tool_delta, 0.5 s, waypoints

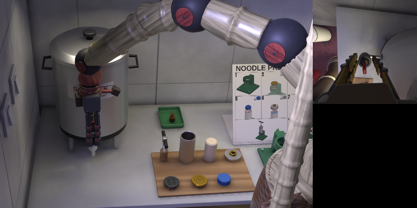R -170 1038 1293, 0 100 0, -24 0 97, 51. Camera 1199, 2 57 82, 100 -4 0

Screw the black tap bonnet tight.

R500500500500500477500
